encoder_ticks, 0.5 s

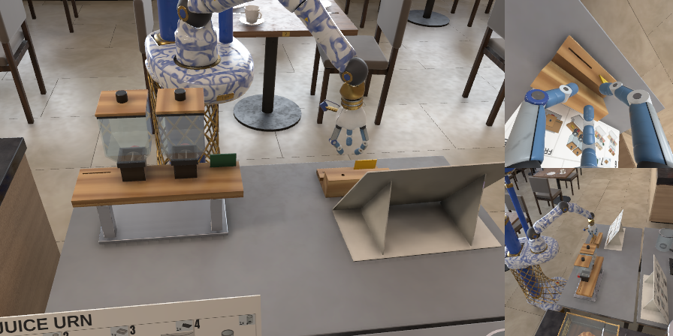R joints -26 57 5 75 2 43 -59, 561 306 125, 3 12 -99, 6 99 13, 38, tips 0 -27 147, 23 13 147, -23 13 146. Torso joints 588. Base. Camera 1429 -423 891, -71 34 -62, 40 91 3
1752,2692,2106,2907,2069,2541,1373,38,0,-27,147,23,13,147,-23,13,146,588,0,0,2048

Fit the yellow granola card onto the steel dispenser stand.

1727,2779,2157,2807,2021,2522,1256,38,0,-27,147,24,14,146,-23,13,146,588,0,0,2048
